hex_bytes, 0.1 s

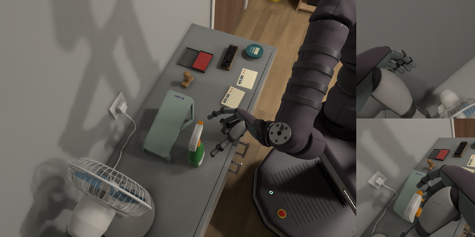R 41 706 308, -83 55 -11, 1 22 98, 80, tips 15 -23 138, 15 108 141, 7 35 80, -9 32 70, -22 32 62. L 122 660 -44, -89 13 44, 45 10 89, 114, tips 15 24 137, 21 -109 141, 4 -109 140, -13 -110 136, -28 -111 118. Camera 1006, -7 89 46, 100 8 0

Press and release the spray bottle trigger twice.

7898487DF76C82589A4D4800800800800800800800800800800800800800800800800800800800800800000800800800800800800800800800800800800800800800
